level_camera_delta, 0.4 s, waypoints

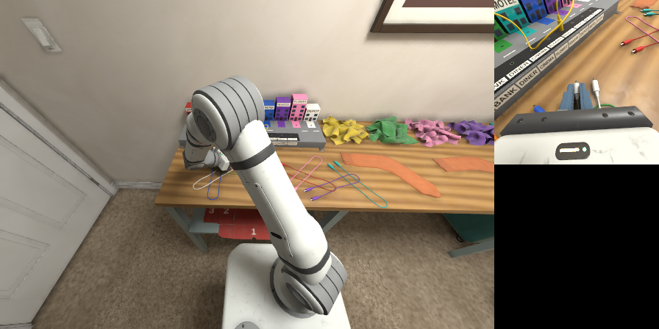R -46 563 523, 67 54 52, 61 1 -79, 11. Base. Camera 578, 0 76 65, 100 0 0

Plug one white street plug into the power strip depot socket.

R484346480500496499489 B500500500
